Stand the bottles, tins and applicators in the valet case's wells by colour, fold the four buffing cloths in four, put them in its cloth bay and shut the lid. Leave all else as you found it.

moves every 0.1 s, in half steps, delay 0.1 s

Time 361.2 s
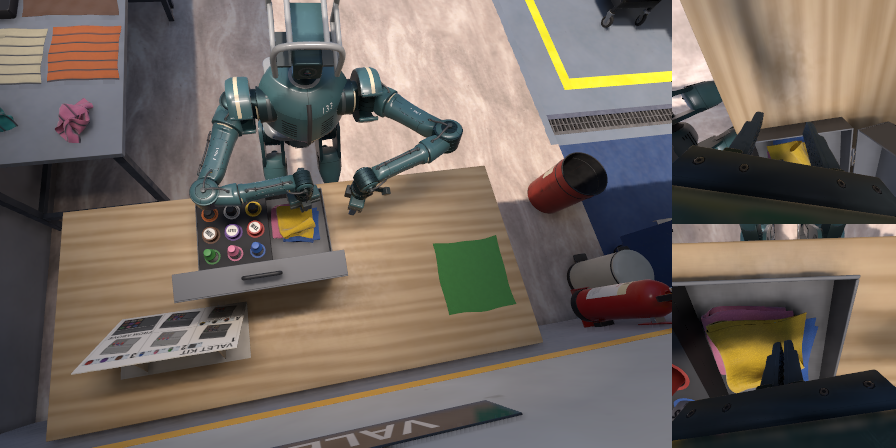C570 R499806368503600494593500537003e424749356 L544783368499600503483502402056e609721404

R506514499 L507500507498464500500e507494511
R504516498 L505500507498464498500e505490509
R502516498 L505500507498466498500e503490508
R502512498 L505502505500474500500
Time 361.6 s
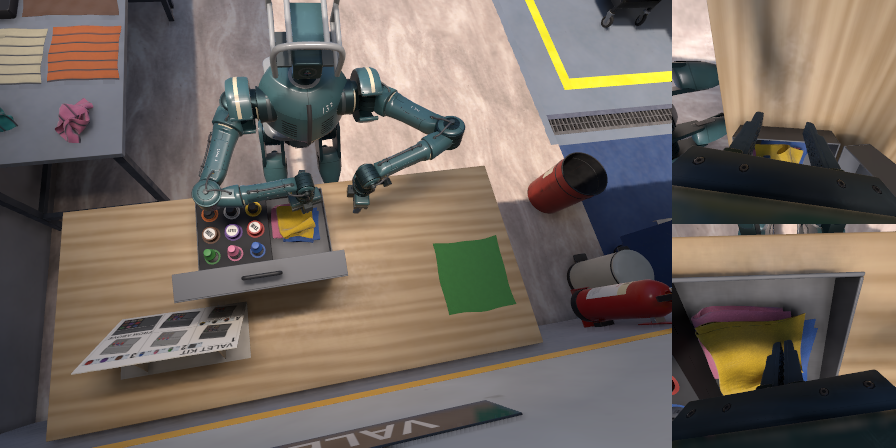C570 R500809368503600494593500537003e425750356 L545783370500600500509500400056e610720407

R502508498 L502500504500482500500
L500500502
R500502500
L500500500500500500500
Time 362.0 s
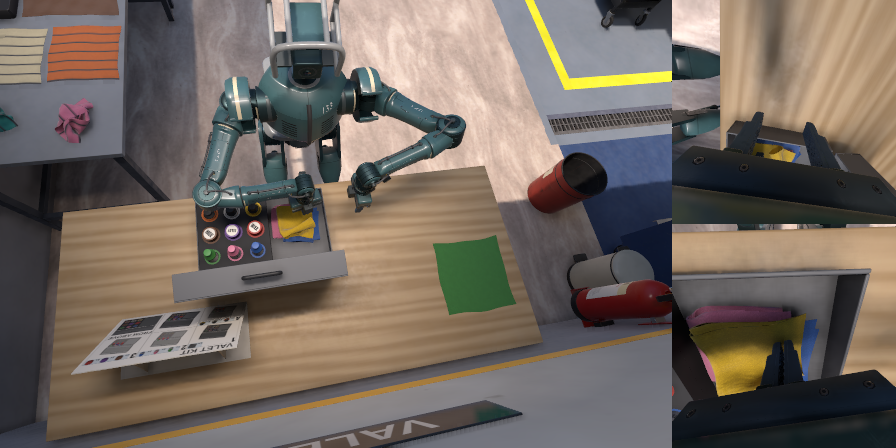C570 R500810368503600494593500537003e425751356 L546783370500600500517500401056e611719407

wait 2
R503506492
R506512481
R509510475
R511504473
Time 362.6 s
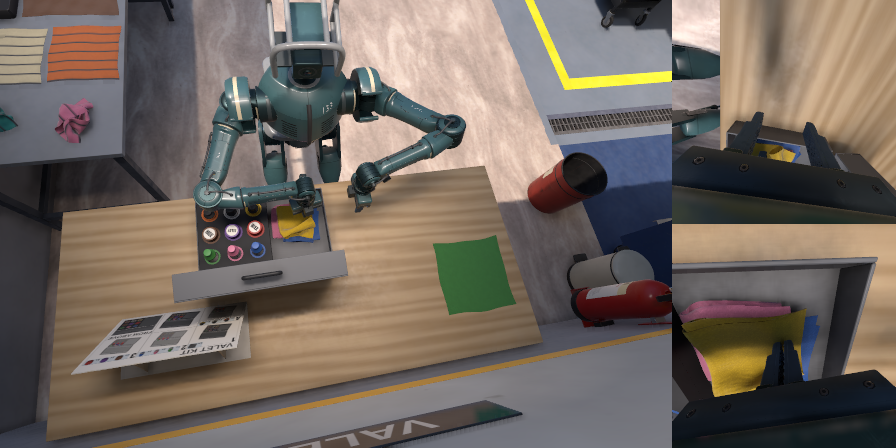C570 R501812365503600494593500537003e425752356 L546783370500600500517500401056e611719407

R511498473
R509494471
R509492471498500500500
R509492471
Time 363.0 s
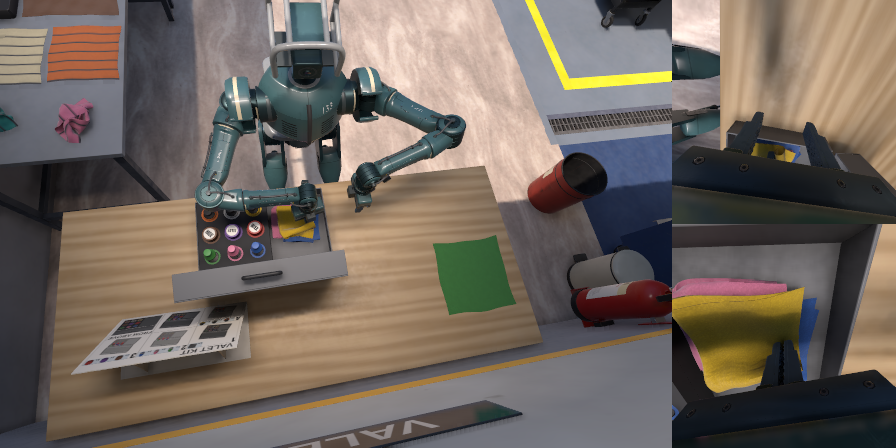C570 R503811359503600494593500537003e427751355 L546783370500600500517500401056e611719407

R511492473498500500500
R511492473498500498500
R511494471
R509494471498500498500
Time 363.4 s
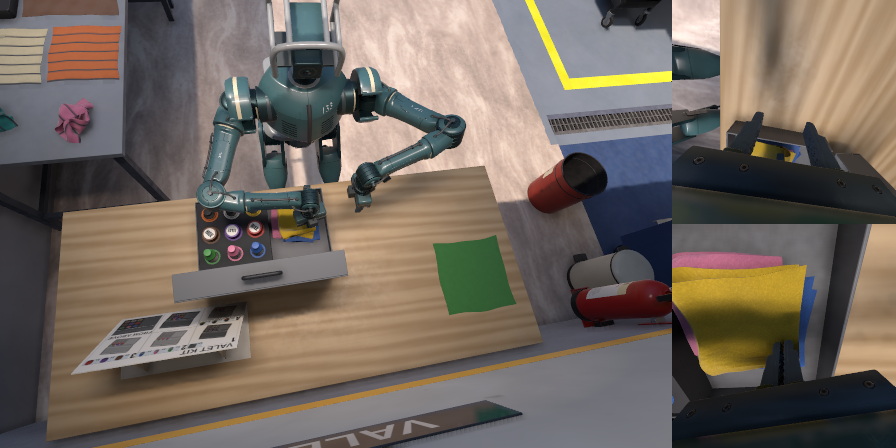C570 R505809353503600493593500537003e428750355 L546783370500600500517500401056e611719407

R511494471
R509496473496500500500
R506498483
hold
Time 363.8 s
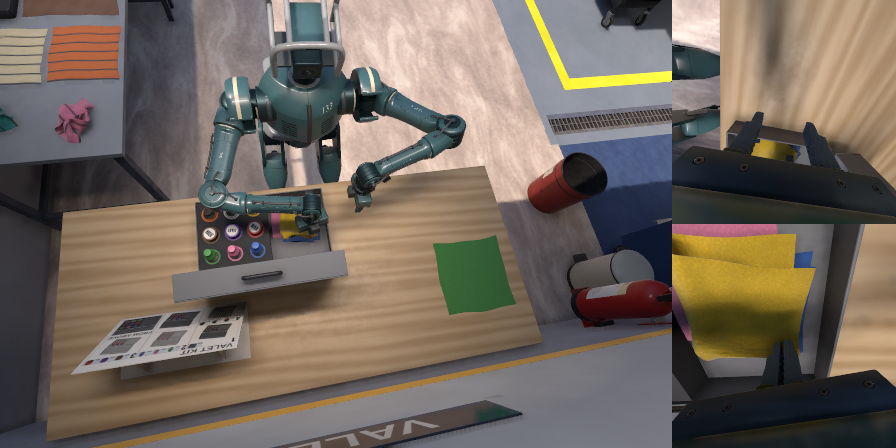C570 R507809348503600491593500537003e430750355 L546783370500600500517500401056e611719407

hold
hold
R498486514502502500500
R494476531502508500500e494484499
R491482545502512500500
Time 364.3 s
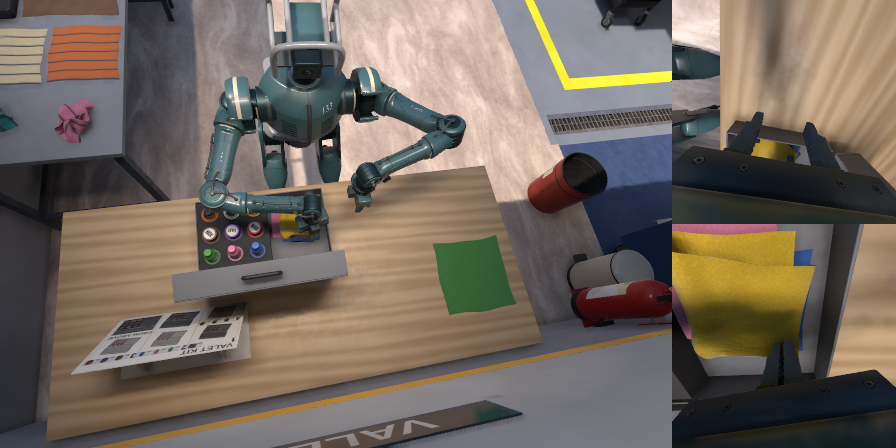C570 R507807349503600491593500536003e430748355 L546783370500600500517500401056e611719407

R490496554504516502500
R491506556504518502500 L500500500
R492512551504520502500
R497516539502516500500
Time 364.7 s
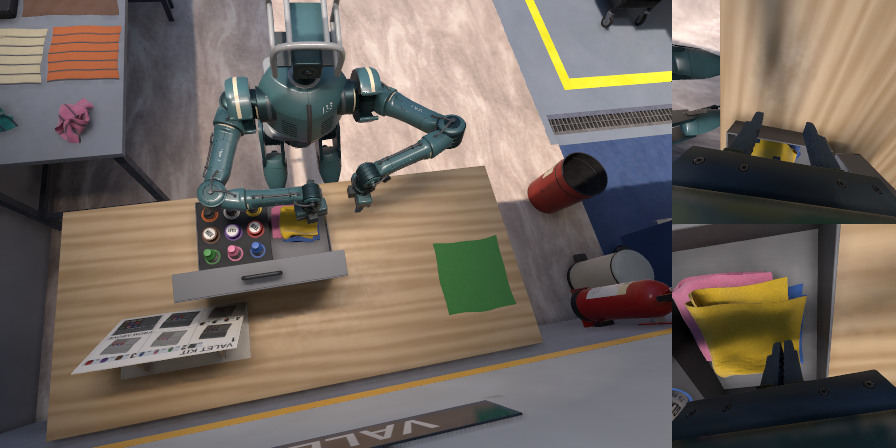C570 R505806360502600493597500525003e429749355 L546783370500600500517500401056e611719407

R499516524502512500500
R499510512
hold
hold
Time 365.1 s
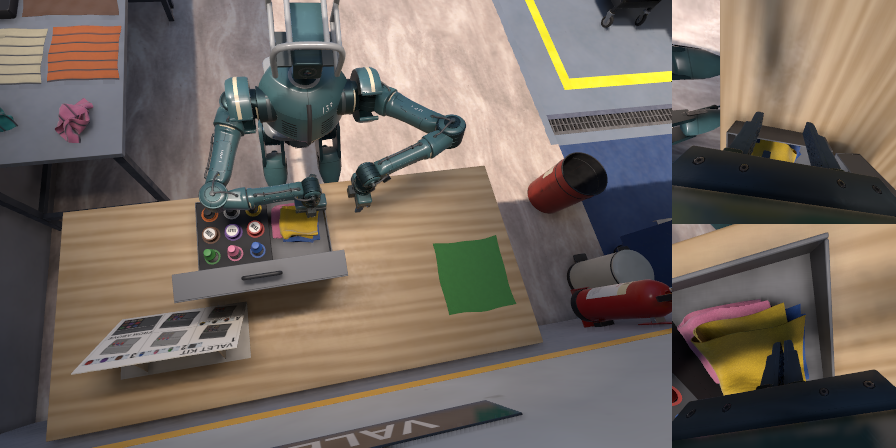C570 R504808365501600494598500518003e430751355 L546783370500600500517500401056e611719407

hold
R500510500
R498520498
R496522500
R494518503
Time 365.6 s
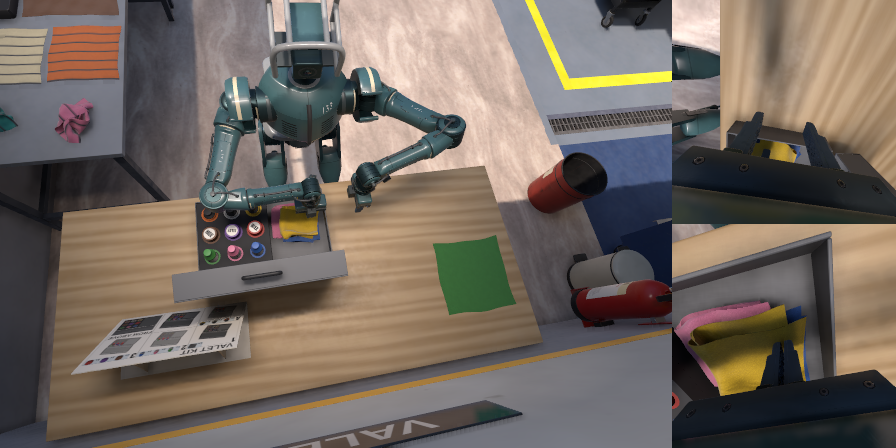C570 R504811365501600494598500518003e429753355 L546783370500600500517500401056e611719407

R489510509498494500500
R484502516498488500500
R480496519500486500500
R480496519500488500500
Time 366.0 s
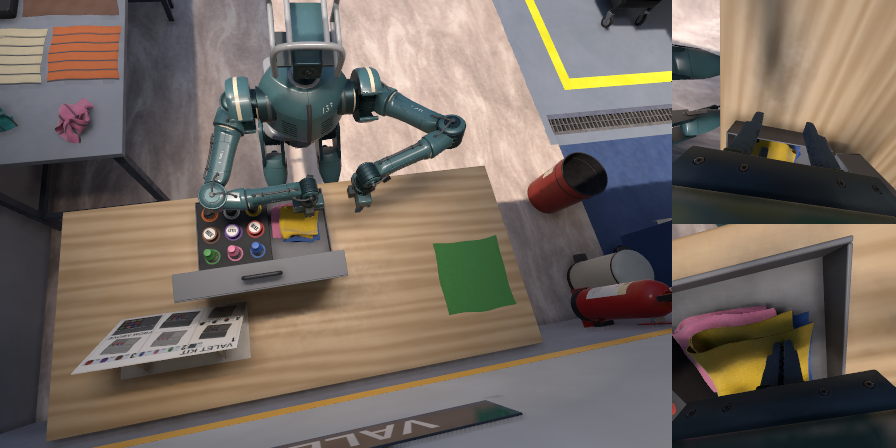C570 R501813367502600493597500523003e427753356 L546783370500600500517500401056e611719407

R487498512500492500500
hold
hold
R500500500
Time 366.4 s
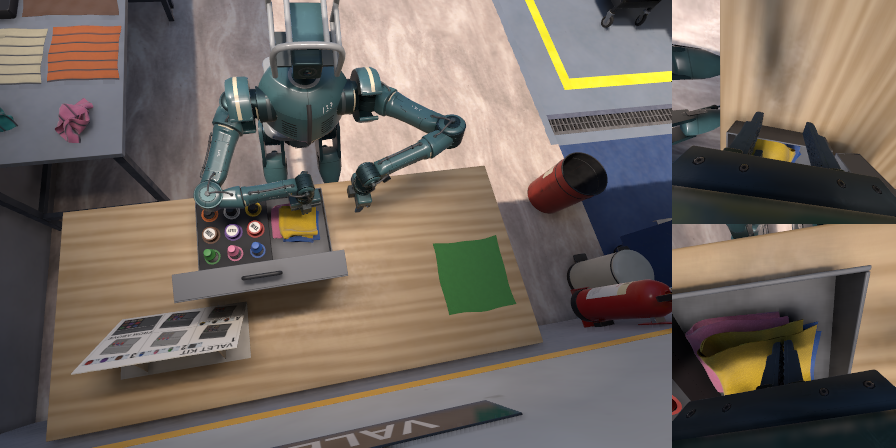C570 R499812369502600493596500528003e425753356 L546783370500600500517500401056e611719407

R500496502e502490498
R500484502
R500468500500498500500
R498450496500492500500
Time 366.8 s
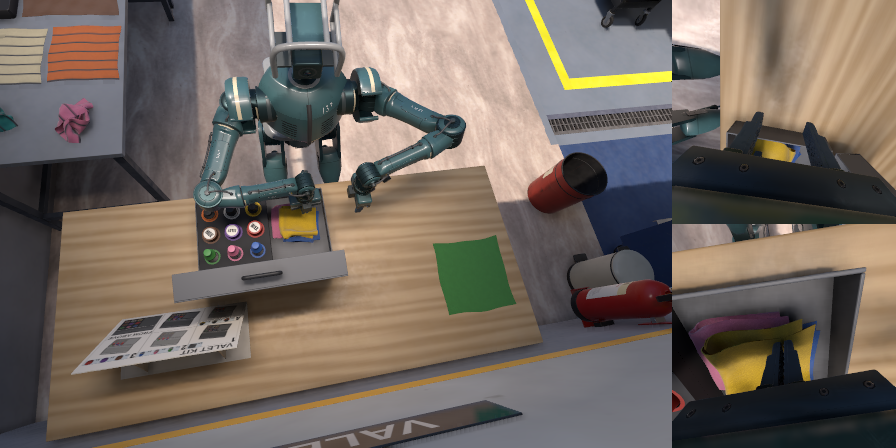C570 R499809369502600493596500528003e425750356 L546783370500600500517500401056e611720407

R493438493502482502500
R491442491502474502500
R489452489500470502540
R489460489500468502540
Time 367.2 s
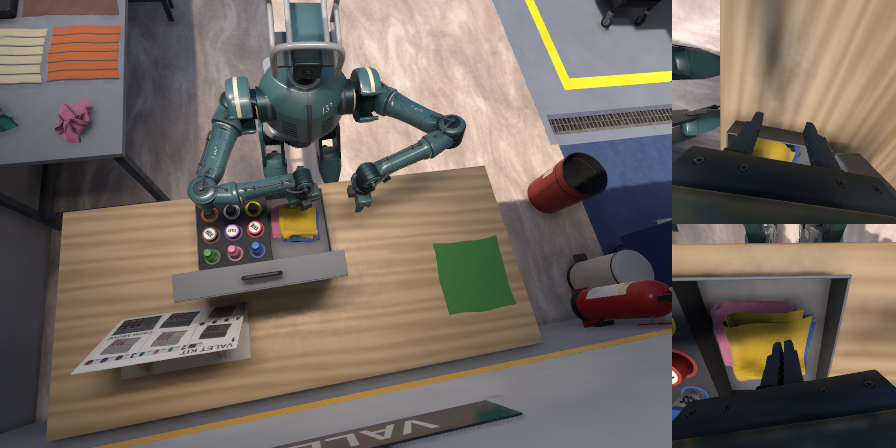C570 R497797368502600495590500544008e423744356 L546783370500600500517500401056e611720407

R489462489500466502540
R491464489502466502539
R491466489502468502500
R491474491500468502500
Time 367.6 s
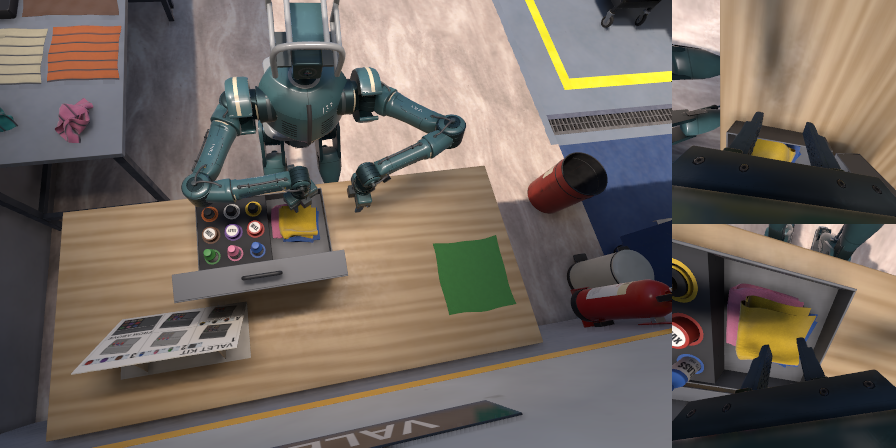C570 R495790365502600496576501565044e420740356 L546783370500600500517500401056e611720407

R493480493500468500500
R495486495500468502500
R497490494500468502500
R497492494500466502500
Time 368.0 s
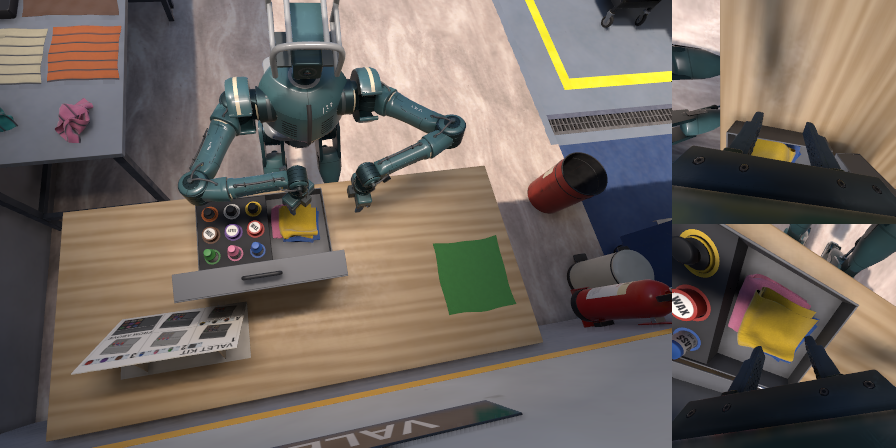C570 R494786364502600497559501581056e419739356 L546783370500600500517500401056e611720407

R497494494502468502500
R498494496502468502500e494492501
R498496496500468502500
R498496496500468502500
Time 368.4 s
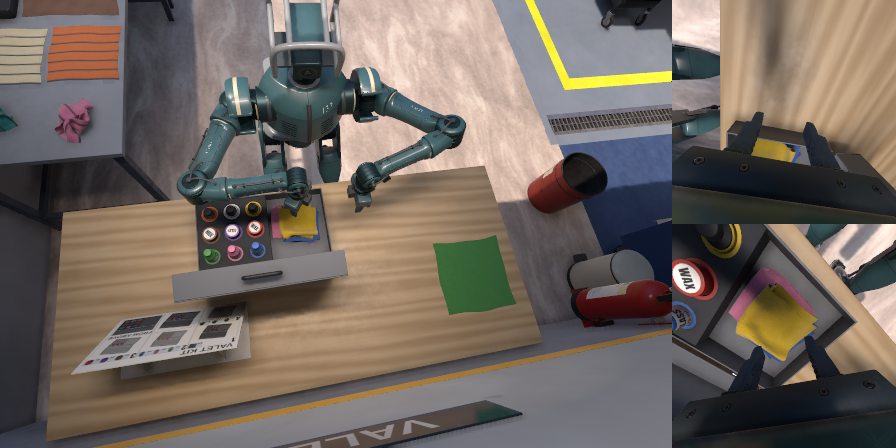C570 R494785363502600498538501593056e418738357 L546783370500600500517500401056e611720407

R498498496500468502500
R500498496500466500500
R500498496500466500500
R498496496502468502500
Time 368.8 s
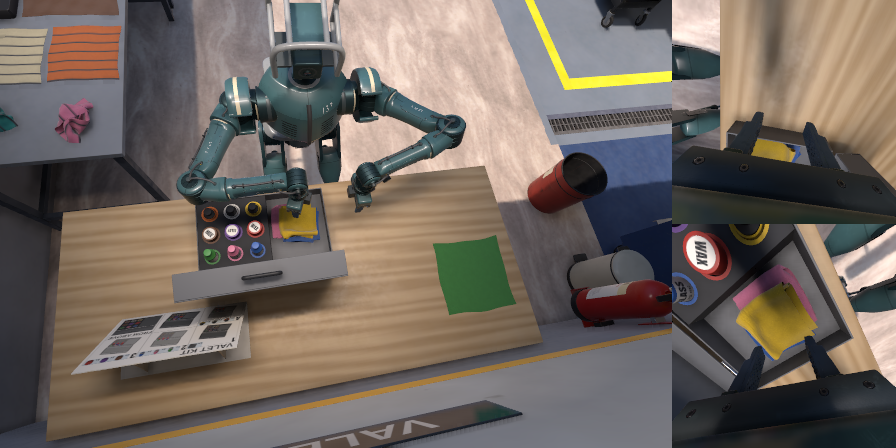C570 R493784362501600499514501599056e418738357 L546783370500600500517500401056e611720407

R498496496502468502500
R500496496500468502500
R498498496500470502500
R498498496500476500500
